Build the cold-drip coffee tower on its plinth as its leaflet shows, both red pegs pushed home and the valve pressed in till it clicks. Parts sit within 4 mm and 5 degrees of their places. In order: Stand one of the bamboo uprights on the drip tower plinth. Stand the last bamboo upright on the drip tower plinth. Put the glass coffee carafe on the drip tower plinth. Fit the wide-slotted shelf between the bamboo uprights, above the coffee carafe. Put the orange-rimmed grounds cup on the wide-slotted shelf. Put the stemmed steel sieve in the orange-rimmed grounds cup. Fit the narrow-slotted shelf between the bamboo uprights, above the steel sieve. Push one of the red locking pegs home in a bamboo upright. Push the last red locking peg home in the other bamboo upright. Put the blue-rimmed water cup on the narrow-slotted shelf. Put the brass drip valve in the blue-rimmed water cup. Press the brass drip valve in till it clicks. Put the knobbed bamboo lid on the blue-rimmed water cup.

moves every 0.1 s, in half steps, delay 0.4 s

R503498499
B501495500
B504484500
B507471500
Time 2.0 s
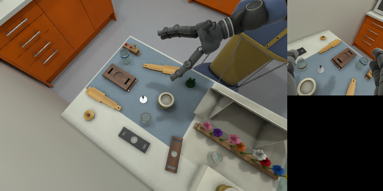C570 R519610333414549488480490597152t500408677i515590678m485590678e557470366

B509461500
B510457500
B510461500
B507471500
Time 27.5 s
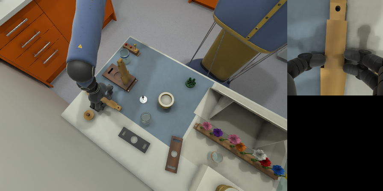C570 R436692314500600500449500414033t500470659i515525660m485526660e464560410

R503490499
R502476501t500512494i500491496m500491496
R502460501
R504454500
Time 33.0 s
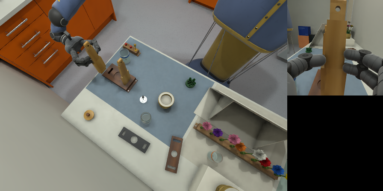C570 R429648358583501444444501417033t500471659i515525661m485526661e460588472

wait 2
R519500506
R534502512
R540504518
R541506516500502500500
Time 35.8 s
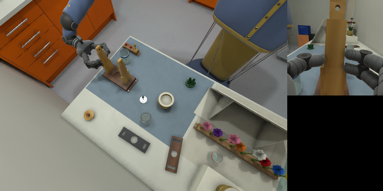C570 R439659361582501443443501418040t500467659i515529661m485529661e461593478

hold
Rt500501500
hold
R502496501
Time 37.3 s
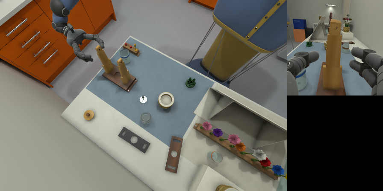C570 R429646368576516437436499423069t500453677i515545677m485545677e463576491

R511446492516518532500e523448545
R513448489518516533500e517460535
R515450486518516533500e516466529
R516454484518516533500e514466524
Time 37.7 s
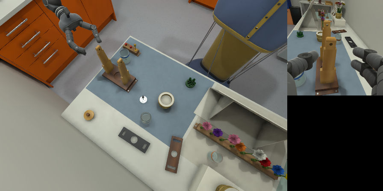C570 R428634367561540431427493432072t500452676i515547678m485547678e468563503

R519458483518516533500e512468516
R521458480518516533500e509466508
R523460479517514535500
R525462475517514535500
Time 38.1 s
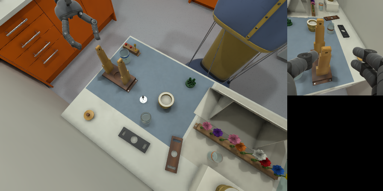C570 R430624365540561431422483439072t500452676i515547678m485547678e473555511

R529462473518514533500
R531466469518512533500
R533468466520512534500
R538470462520512534500e493438443
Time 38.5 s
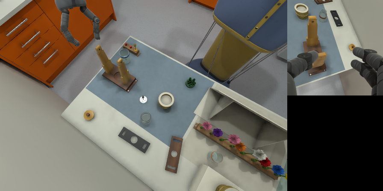C570 R433617361516576437421471445072t500452676i515547678m485547678e474548512

R543470456519510536500
R552470449519508536500
R559474439520506534500e494422393
R569478426519502531500e499416375
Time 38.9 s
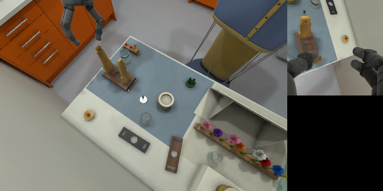C570 R437611355492585447425460448072t500452676i515547678m485547678e473537503

R579484416518496529500e504420362
R581490413513490521500e506440370
R581496413511484513500e507458385
R579508416508480502500e505478402
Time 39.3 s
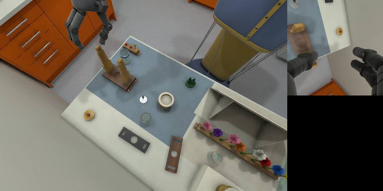C570 R447605344468586460433449445072t500452676i515547678m485547678e472521481

R577518417507476495500e502492414
R574528418509474489500e498506418
R573534419511474485500e495516419
R570544420512474484500e496524413
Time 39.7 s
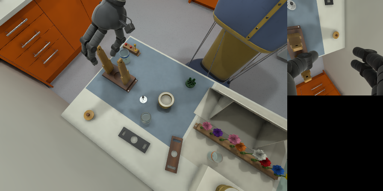C570 R462604325460585465446447435072t500452676i515547678m485547678e474510456

R567556425514476483500e498528409
R562568431517480482500e501534400
R555576439521482482500e506536396
R547586446522484485500e509542390
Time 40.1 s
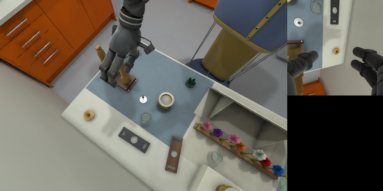C570 R477611308473590465454456423072t500452676i515547678m485547678e474510437

R540594454523488488500e514546389
R532602463524490490500e517552392
R525606473523492492500e517558400
R517600482519494495500e516556415
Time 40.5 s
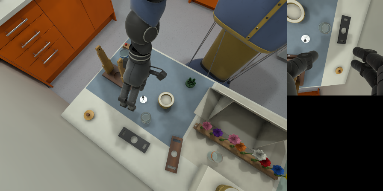C570 R490627294490596476462474411072t500452676i515547678m485547678e476517414

R511590488516496495500
R507568492513498498500
R504546497
R504522500502500501500
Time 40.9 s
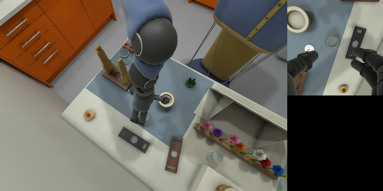C570 R495649287498600492467492406072t500452676i515547678m485547678e479527393

R503506502
hold
hold
R499514502
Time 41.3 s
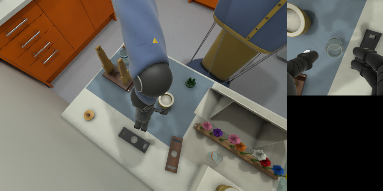C570 R496662286500600500468500405072t500452676i515547678m485547678e480534386

R496534503
R494550503e494534490
R494556503e495536488
R498554503e495538488
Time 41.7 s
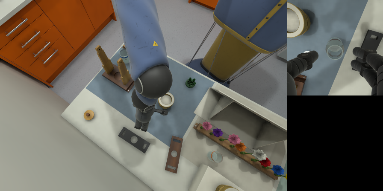C570 R496663286500600500468500405072t500452676i515547678m485547678e480535385

R501546503e496536491
R502534501e498528492
R503524499t500502496i500497496m500497496
R503514499t500504500i500497500m500496500
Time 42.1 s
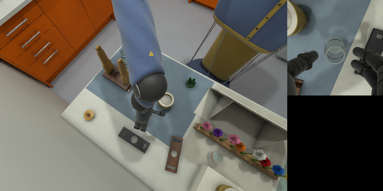C570 R495674287500600500468500405072t500452676i515547678m485547678e479541384

R503508502t500503495i500497495m500497495
R502506501t500502500i500499500m500499500
R503506499t500506499i500496499m500496499
R503506499t500503495i500496493m500496493
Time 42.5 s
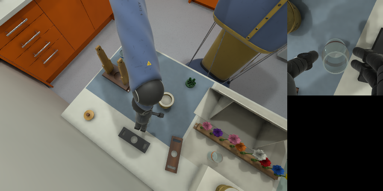C570 R495681287500600500468500405069t500454675i515545676m485545676e479545383

R503506499t500503492m500497492
R502508501i500498493m500499493
R502510501t500501494i500498493m500498493
R503506499i500497493m500496493
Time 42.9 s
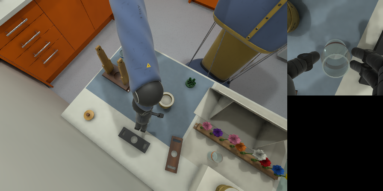C570 R495683287500600500468500405061t500458674i515542675m485542675e479546382

Rt500501497i500500499m500496494
Rt500500501i500502503m500496497
Rt500497506m500496499
Rt500497505m500496499
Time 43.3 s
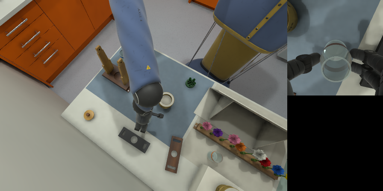C570 R495685287500600500468500405054t500461665i515537665m485537665e478548382

R502498501t500501501i500498499m500501500
Rt500510492i500493496m500497498
Rt500514490i500490495m500495497
Rt500513492i500490496m500492497
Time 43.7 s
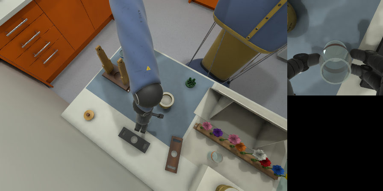C570 R495686287500600500468500405054t500459667i515539666m485533661e478548382

R503496499
R503488499t500510497
R503478499
R502470501t500510497
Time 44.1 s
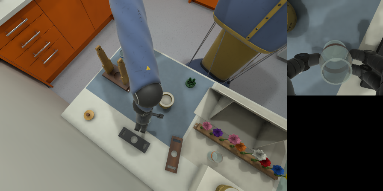C570 R495686287500600500468500405048t500463662i515536664m485532659e478548382

R502464501e503480502
R502464501
R504470500
R504482500
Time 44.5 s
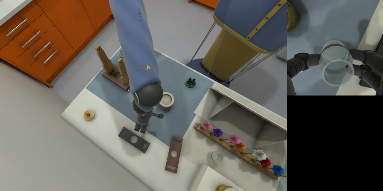C570 R495683287500600500468500405048t500463662i515536664m485532659e478546383

hold
hold
hold
R502478501499500502500
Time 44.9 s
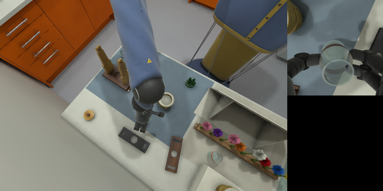C570 R495677287500600500468500405048t500463662i515536664m485532659e479542384

R501456503495498504500t500509498m500492497
R499428506492496507500e498456529
R499412511490494510500e499440538
R493396517488494514500e495434554
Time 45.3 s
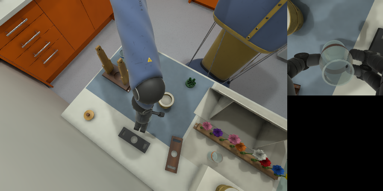C570 R495676287500600500468500405048t500463662i515536664m485532659e479542384

R488392525484492516500e490436570
R479394537480490519500e489436585
R473400544478490522500e487440596
R465406554479490525500e486448607
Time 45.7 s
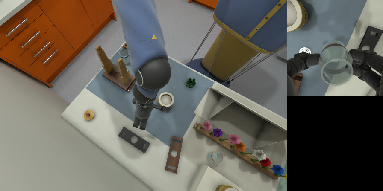C570 R493659289493599492472490405048t500463663i515535664m485531659e478529393

R460416563481488526500e485460613
R454428573482488524500e484472622
R449438579486488522500e484484626
R447450582491490516500e484496626
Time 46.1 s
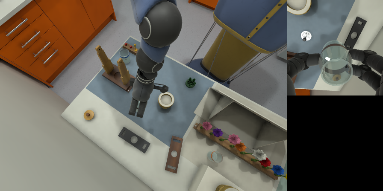C570 R487638297478595476482472406048t500462663i515535664m485531659e476516414

R443458585496492511500e486506623
R441470588505492503500e490510616
R442478591512494495500e493514606
R443488589519496487500e496516585
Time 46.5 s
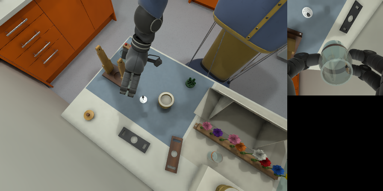C570 R476625313467587464496460408048t500462663i515535664m485531659e473511440

R445496586523496479500e498516565
R451508575528498475500e496514535
R457516563527498472500e495510504
R468528549526500474500
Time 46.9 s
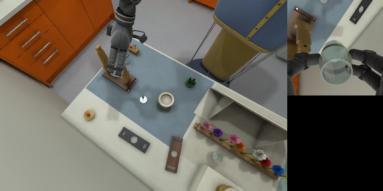C570 R464620333471590468499466406048t500462663i515535664m485531659e472513463

R478534536524500477500
R489536519519500483500
R497530510513500489500
R500516504507500495500
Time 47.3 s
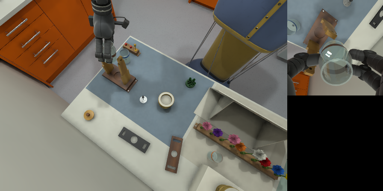C570 R455625348490598484496484401048t500462663i515535664m485531659e472515467

hold
hold
hold
hold
